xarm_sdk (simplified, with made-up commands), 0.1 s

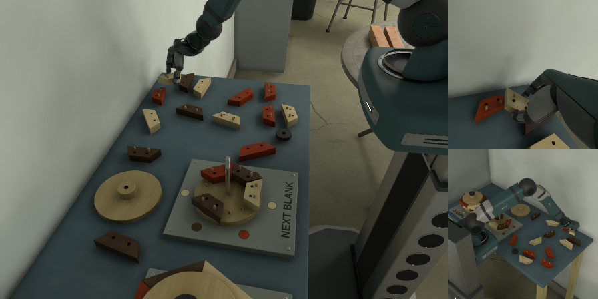R 684 -262 64, 28 22 -94, 64 -77 1, 17, tips 15 23 124, 15 67 125, 7 44 64. Base. Camera 365 713 631, 11 -74 -66, -99 -14 -1
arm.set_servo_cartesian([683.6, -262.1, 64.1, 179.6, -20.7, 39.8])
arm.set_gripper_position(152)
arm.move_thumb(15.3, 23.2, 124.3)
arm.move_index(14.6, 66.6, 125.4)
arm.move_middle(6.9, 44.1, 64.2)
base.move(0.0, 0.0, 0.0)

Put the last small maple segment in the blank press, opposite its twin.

arm.set_servo_cartesian([661.4, -203.0, 79.7, 179.8, -20.7, 43.8])
arm.set_gripper_position(19)
arm.move_thumb(17.8, 50.1, 115.6)
arm.move_index(19.0, 40.2, 115.8)
arm.move_middle(6.9, 44.5, 63.7)
base.move(0.1, 0.0, 0.0)
